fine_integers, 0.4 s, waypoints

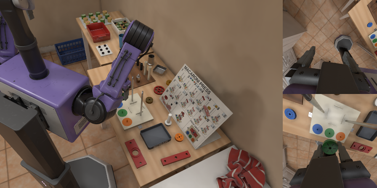R 369 -156 962, -1 -1 -100, -13 -99 1, 49. L 375 451 1281, 0 0 -100, 0 -100 0, 94. Base. Camera -288 -566 1825, 62 27 -74, 45 -89 5
36855,-15567,96247,31236,-2090,-70,4941,37468,45121,128110,-31407,8,-2,9400,0,0,0

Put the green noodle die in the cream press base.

36767,-15401,85323,31299,-2071,-14,3941,37471,45115,128122,-31416,16,11,9400,1,0,5
